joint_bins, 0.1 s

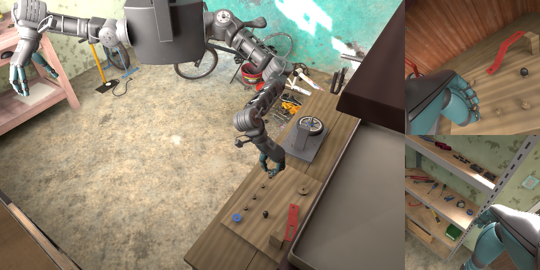R joints 2 105 29 120 87 -86 69, 454 -396 403, 9 12 -99, 85 -53 1, 96, tips 15 -12 123, 21 106 124, 4 106 125, -13 107 122. L joints 58 44 -59 86 30 -97 92, 633 358 79, 1 -1 -100, -49 -87 0, 11, tips 15 -34 124, 24 -61 126, 6 -60 125, -10 -41 59. Torso joints 461. Base. Camera 1237 128 882, -71 -1 -70, 5 100 -6

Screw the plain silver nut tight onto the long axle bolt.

128 128 128 128 128 128 128 255 128 128 128 128 128 128 128 128 128 128 128 128 128 132 133 132 131 113 136 0 129 127 128 128 128 128 128 128 128 128 127 127 128 128 128 128
